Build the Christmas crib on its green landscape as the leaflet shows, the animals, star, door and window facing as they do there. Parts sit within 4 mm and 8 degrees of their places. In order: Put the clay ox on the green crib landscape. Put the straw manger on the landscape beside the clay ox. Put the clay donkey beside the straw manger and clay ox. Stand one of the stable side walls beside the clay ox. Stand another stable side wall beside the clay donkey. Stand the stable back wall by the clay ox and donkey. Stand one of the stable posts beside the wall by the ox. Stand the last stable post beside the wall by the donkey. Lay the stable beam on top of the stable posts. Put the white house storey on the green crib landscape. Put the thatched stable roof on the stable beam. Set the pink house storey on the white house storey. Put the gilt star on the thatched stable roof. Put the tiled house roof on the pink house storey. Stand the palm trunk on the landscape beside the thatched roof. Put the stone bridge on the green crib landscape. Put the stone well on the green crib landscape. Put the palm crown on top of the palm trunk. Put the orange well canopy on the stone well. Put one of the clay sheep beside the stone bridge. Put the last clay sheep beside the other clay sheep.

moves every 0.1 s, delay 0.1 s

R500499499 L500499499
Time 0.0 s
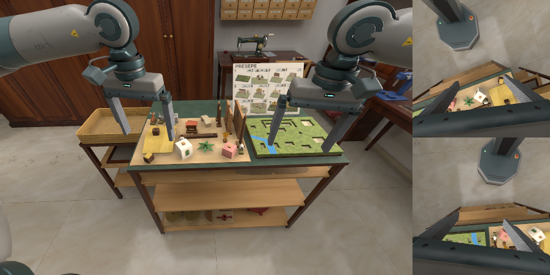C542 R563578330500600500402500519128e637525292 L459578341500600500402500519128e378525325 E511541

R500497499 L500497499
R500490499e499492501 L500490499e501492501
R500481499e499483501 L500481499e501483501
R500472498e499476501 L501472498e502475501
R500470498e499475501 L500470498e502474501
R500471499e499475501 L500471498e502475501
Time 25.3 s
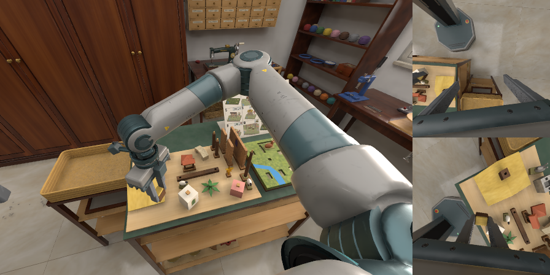C542 R466624324500600500536500593035e541538366 L384578284500600500411500454128e342530213 E473541

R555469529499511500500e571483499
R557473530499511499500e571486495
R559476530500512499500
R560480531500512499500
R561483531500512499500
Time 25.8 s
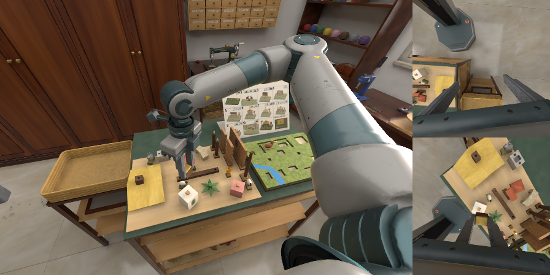C542 R490612338499600500552501586035e574532364 L384578284500600500411500454128e342530213 E473541

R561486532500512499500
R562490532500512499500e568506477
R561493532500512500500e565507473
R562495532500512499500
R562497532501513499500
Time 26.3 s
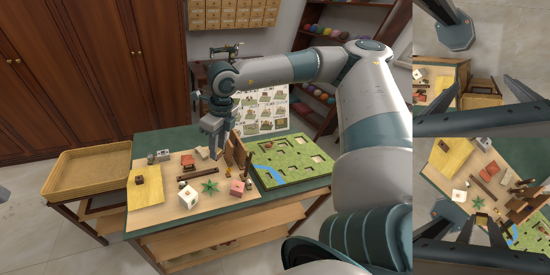C542 R516607352499600499566501575035e604535353 L384578284500600500411500454128e342530213 E473541

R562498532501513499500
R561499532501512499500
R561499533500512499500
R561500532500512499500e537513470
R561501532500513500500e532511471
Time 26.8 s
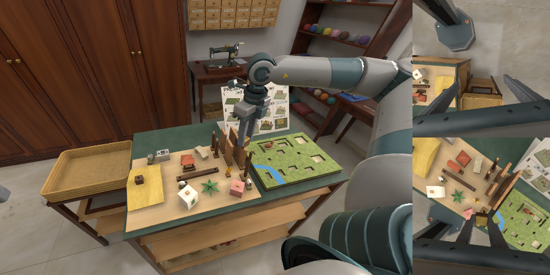C542 R543606367499600499579501561035e625542339 L384578284500600500411500454128e342530213 E473541

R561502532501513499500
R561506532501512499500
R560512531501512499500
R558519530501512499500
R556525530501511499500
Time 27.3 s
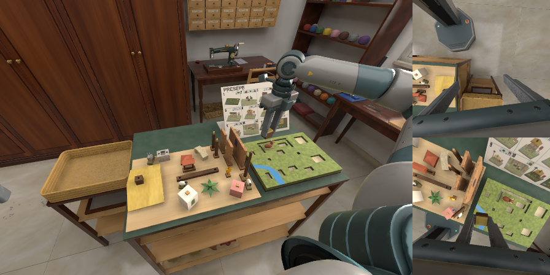C542 R569610381499600499589501545035e636549327 L384578284500600500411500454128e342530213 E473541

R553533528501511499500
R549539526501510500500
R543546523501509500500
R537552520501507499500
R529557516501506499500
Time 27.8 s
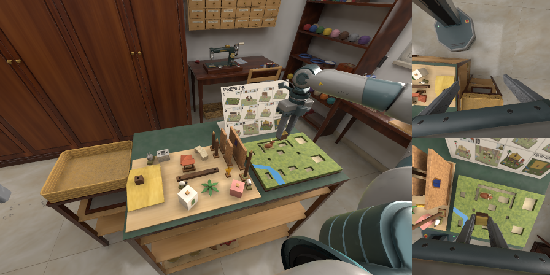C542 R591626393499600499595502531035e640553324 L384578284500600500411500454128e342530213 E473541

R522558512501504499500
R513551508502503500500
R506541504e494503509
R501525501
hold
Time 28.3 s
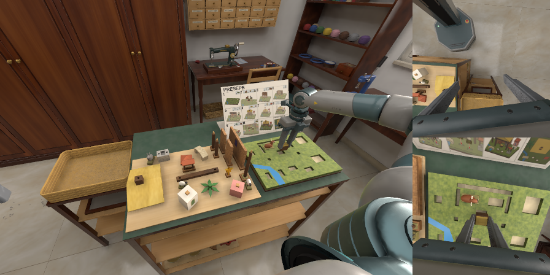C542 R598649397499600499597501526035e638556326 L384578284500600500411500454128e341530213 E473542

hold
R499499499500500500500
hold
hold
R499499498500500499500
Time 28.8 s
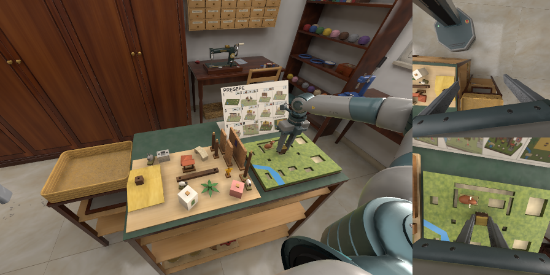C542 R598651397499600500597501526035e637556326 L384579284500600500411500454128e341531213 E473541

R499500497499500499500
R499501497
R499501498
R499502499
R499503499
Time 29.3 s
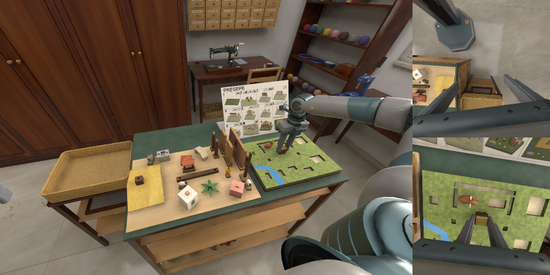C542 R598652397500600499597500526035e637556327 L384579284500600500411500454128e342531213 E473541

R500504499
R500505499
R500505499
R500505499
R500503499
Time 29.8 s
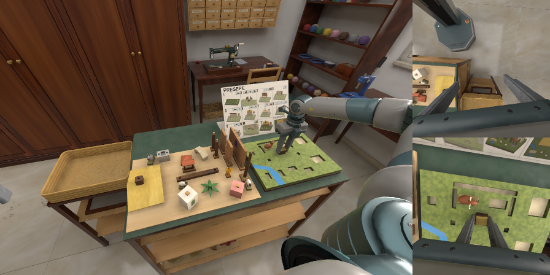C542 R598654397500600499597500526035e636557328 L384579284500600500411500454128e342531213 E473541

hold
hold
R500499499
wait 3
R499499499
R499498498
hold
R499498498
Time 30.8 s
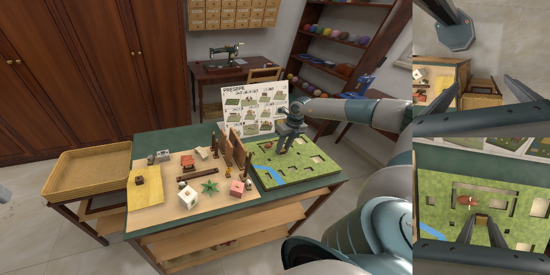C542 R598655397500600499597500526035e636557328 L384579284500600500411500454128e342531213 E473541

hold
hold
hold
R499499499500500500510
R499499499500500500508
hold
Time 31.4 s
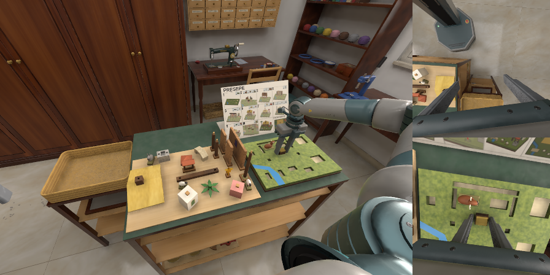C542 R598655397500600499597500526043e636557328 L384579284500600500411500454128e342531213 E473541

hold
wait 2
R500487499
R499473499
R492457498
R483448497500501500491
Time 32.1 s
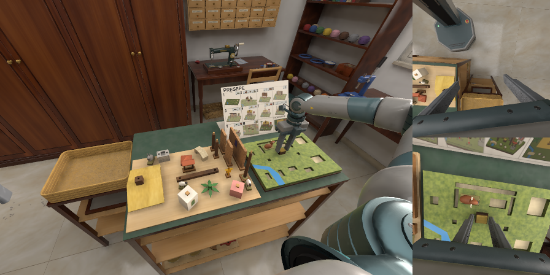C542 R597648397500600499597500526043e637556326 L384579284500600500411500454128e341531213 E473541

R470447497
R458452496500502500500
R447461495500503500500e483487520 Le501500501
R441469495500503500500
R438478495500503500500
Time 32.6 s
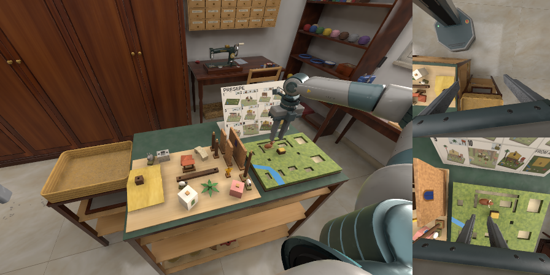C542 R579628396500600500597500522034e633550331 L384578284500600500411500454128e342530213 E473541

R435485494500503500500
R434492493499503500500
R433496493500503500500
R433498494500503500500e459489533
R432499494500503501500e455490533
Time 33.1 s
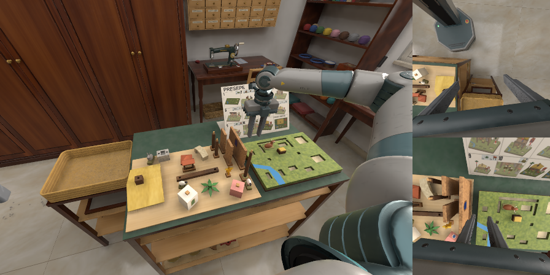C542 R550624393501600499598499518034e619546345 L384578284500600500411500454128e342530213 E473541

R433499494500503501500e452491532
R433499494500504501500e450493530
R433499494e448493528
R433499494500503501500
R434499494500503500500
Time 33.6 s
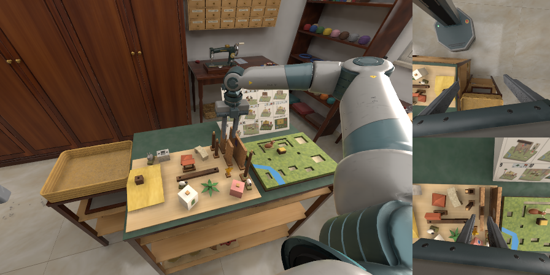C542 R521624391500600499599500513034e597542357 L384578284500600500411500454128e342530213 E473541

R433499494500504500500
R433500494501503501500
R433501495501503501500
R434502495501503501500e438500513
R434503495500503501500e436499510
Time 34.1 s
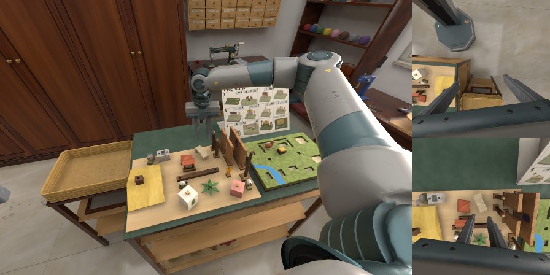C542 R491625389500600499600500508034e572542365 L384578284500600500411500454128e342530213 E473541

R434504494500503501500e435502507
R434506494500503500500
R434507494501504500500
R435508494
R435510495501503501500
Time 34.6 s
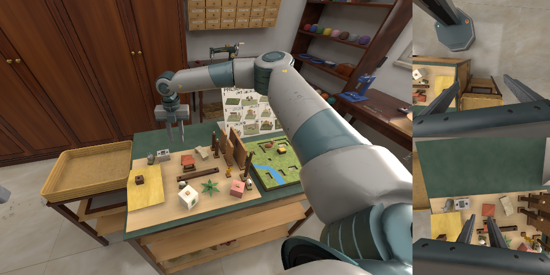C542 R462628387501600499600499503034e543544367 L384578284500600500411500454128e342530213 E473541

R436513495501503501500
R438517495501503501500
R443520495501503501500
R456522496
R470522497501502501500
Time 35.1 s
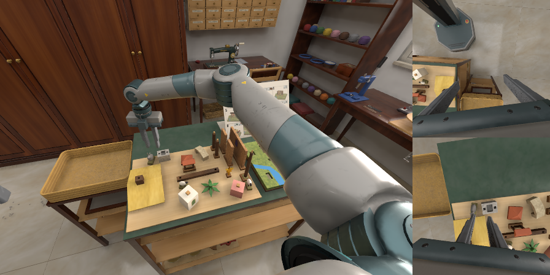C542 R436636385501600499600499499034e516551361 L385578284500600500411500454128e343530213 E473541

R486515499
hold
R500501500
hold
hold
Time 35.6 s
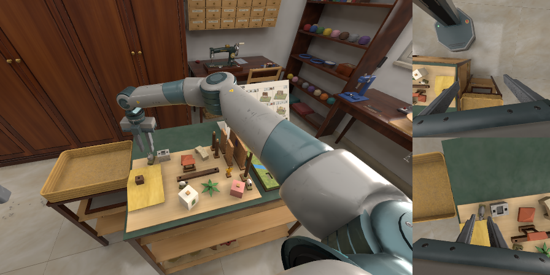C542 R432640385500600500600500497034e512554359 L385578284500600500411500454128e343530213 E473541

hold
hold
R502499500
R503499500
R503499500
hold
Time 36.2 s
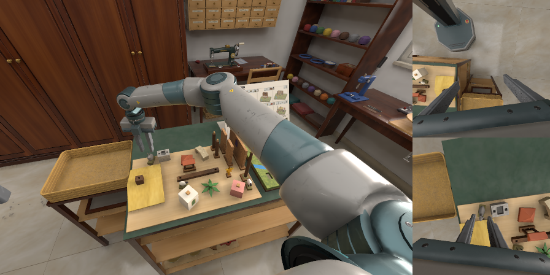C542 R432640385500600500600500497034e512554360 L385578284500600500411500454128e343530213 E473541

hold
hold
R501510499
R501522499
R501533499
R501536499
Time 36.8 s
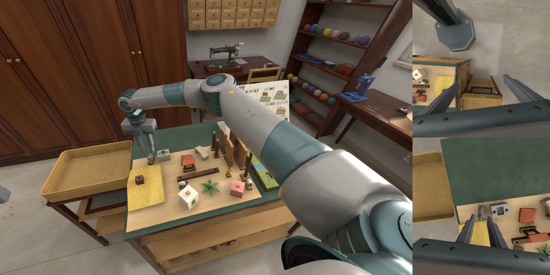C542 R432645385500600500600500497034e511558359 L385578284500600500411500454128e343530213 E473541

R501531499
R502524499
R501513500
R502506499
hold
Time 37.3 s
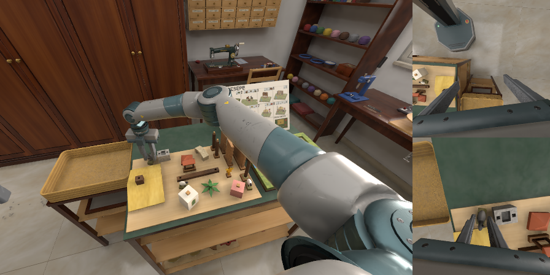C542 R432656385500600500600500497034e510564358 L385578284500600500411500454128e343530213 E473541

hold
hold
R501499499500500500478
hold
hold
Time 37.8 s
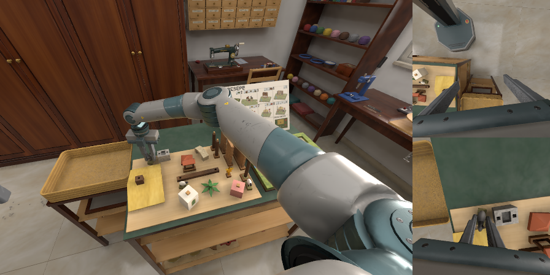C542 R432656385500600500600500497022e510564358 L385578284500600500411500454128e343530213 E473541

hold
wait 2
R503486500
R505473500
R513456502500502500500
R523447502500504500500
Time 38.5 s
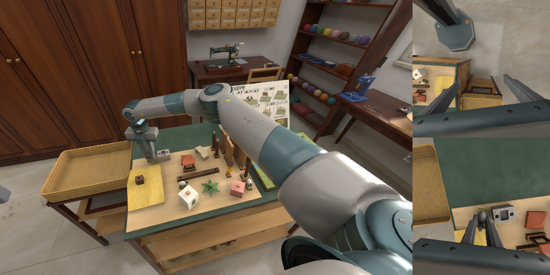C542 R434649385500600500600500497022e513560359 L385578284500600500411500454128e343530213 E473541

R535444504500507500500
R545448506499509500500e544464513
R553455507499511500500
R559462508499513500500
R563469508499514500500
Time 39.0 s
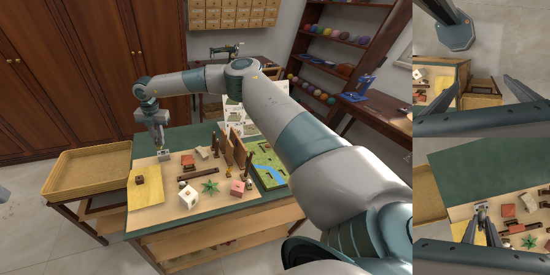C542 R452628388499600501599501483022e534544365 L385578284500600500411500454128e343530213 E473541

R566475508499514500500
R568482509499514499500
R570487509499514499500
R570493509499515499500
R571496510500515500500
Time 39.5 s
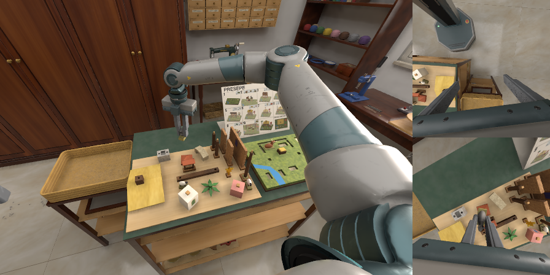C542 R481620392499600500593501463022e562539366 L384578284500600500411500454128e342530213 E473541

R570498509500515500500e558499491
R570499509500515500500e557498488
R569498509499515500500
R570499509499515499500
R569499510500514499500
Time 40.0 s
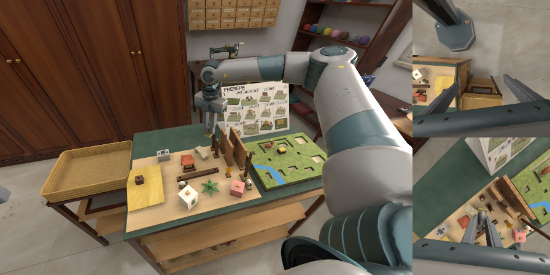C542 R511620397499600500582501442022e588539361 L384578284500600500411500454128e342530213 E473541

R569499509500514499500
R569499509500514500500
R569499509500515500500
R569499509500515500500e540504477
R569499509500515499500
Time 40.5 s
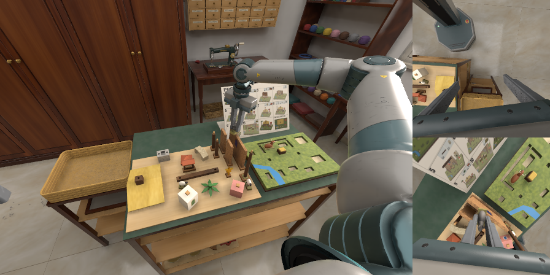C542 R541620401499600500567501426022e610542351 L384578284500600500411500454128e342530213 E473541

R569500509500515499500
R569502509500515499500
R568506509500514499500
R568510509500514500500
R566515508500514500500
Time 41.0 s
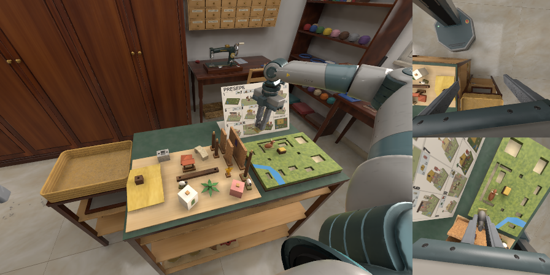C542 R571622406499600500549500413022e625546340 L384578284500600500411500454128e342530213 E473541

R565519508500514499500
R562526508501513499500
R558532508501513499500e510509490
R551540506501511499500e506510495
R542545505501509499500e501509499
